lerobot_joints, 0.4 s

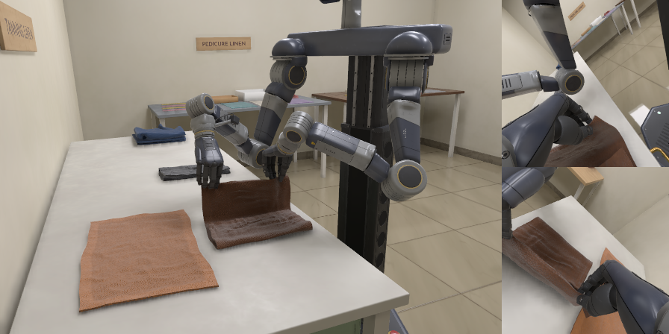R joints 18 31 -14 96 36 -109 -53, 474 -176 925, -1 -14 -99, 42 90 -13, 0, tips 16 37 125, 21 51 126, 4 49 125, -13 47 122, -27 49 110. L joints 21 36 -70 103 74 -82 -49, 281 -82 920, -8 -17 -98, 42 89 -18, 0, tips 15 -41 125, 22 -56 127, 1 -54 127, -13 -48 122, -27 -48 109. Torso joints 600. Base. Camera 1175 675 1301, -68 -67 -28, -70 72 -3
{"right_j1.pos": 18.1, "right_j2.pos": 31.1, "right_j3.pos": -14.4, "right_j4.pos": 96.3, "right_j5.pos": 36.2, "right_j6.pos": -108.7, "right_j7.pos": -53.5, "right_grip.pos": 0, "right_thumb_x.pos": 15.8, "right_thumb_y.pos": 36.6, "right_thumb_z.pos": 124.5, "right_index_x.pos": 21.1, "right_index_y.pos": 50.5, "right_index_z.pos": 125.7, "right_middle_x.pos": 4.0, "right_middle_y.pos": 49.1, "right_middle_z.pos": 125.3, "right_ring_x.pos": -12.6, "right_ring_y.pos": 47.1, "right_ring_z.pos": 121.8, "right_little_x.pos": -27.2, "right_little_y.pos": 49.5, "right_little_z.pos": 109.6, "left_j1.pos": 21.2, "left_j2.pos": 36.2, "left_j3.pos": -70.0, "left_j4.pos": 103.4, "left_j5.pos": 74.1, "left_j6.pos": -82.0, "left_j7.pos": -49.4, "left_grip.pos": 0, "left_thumb_x.pos": 15.0, "left_thumb_y.pos": -41.3, "left_thumb_z.pos": 124.8, "left_index_x.pos": 21.8, "left_index_y.pos": -56.1, "left_index_z.pos": 126.9, "left_middle_x.pos": 1.3, "left_middle_y.pos": -53.9, "left_middle_z.pos": 127.4, "left_ring_x.pos": -12.9, "left_ring_y.pos": -48.0, "left_ring_z.pos": 122.2, "left_little_x.pos": -27.2, "left_little_y.pos": -48.5, "left_little_z.pos": 109.2, "t1.pos": 600.0, "forward.pos": 0.0, "left.pos": 0.0, "turn_left.pos": 0.0}

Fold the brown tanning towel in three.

{"right_j1.pos": 11.7, "right_j2.pos": 35.6, "right_j3.pos": -17.7, "right_j4.pos": 91.1, "right_j5.pos": 32.2, "right_j6.pos": -106.6, "right_j7.pos": -47.4, "right_grip.pos": 0, "right_thumb_x.pos": 21.4, "right_thumb_y.pos": 79.8, "right_thumb_z.pos": 99.3, "right_index_x.pos": 18.4, "right_index_y.pos": 24.9, "right_index_z.pos": 112.5, "right_middle_x.pos": 5.2, "right_middle_y.pos": 36.6, "right_middle_z.pos": 118.4, "right_ring_x.pos": -12.6, "right_ring_y.pos": 47.0, "right_ring_z.pos": 121.8, "right_little_x.pos": -27.1, "right_little_y.pos": 49.4, "right_little_z.pos": 109.6, "left_j1.pos": 31.3, "left_j2.pos": 32.2, "left_j3.pos": -68.9, "left_j4.pos": 102.0, "left_j5.pos": 80.3, "left_j6.pos": -86.5, "left_j7.pos": -59.9, "left_grip.pos": 0, "left_thumb_x.pos": 21.5, "left_thumb_y.pos": -84.1, "left_thumb_z.pos": 98.7, "left_index_x.pos": 18.6, "left_index_y.pos": -27.9, "left_index_z.pos": 112.8, "left_middle_x.pos": 5.5, "left_middle_y.pos": -36.4, "left_middle_z.pos": 118.1, "left_ring_x.pos": -12.7, "left_ring_y.pos": -47.0, "left_ring_z.pos": 121.7, "left_little_x.pos": -27.1, "left_little_y.pos": -48.4, "left_little_z.pos": 109.2, "t1.pos": 600.0, "forward.pos": 0.0, "left.pos": -0.1, "turn_left.pos": 0.0}
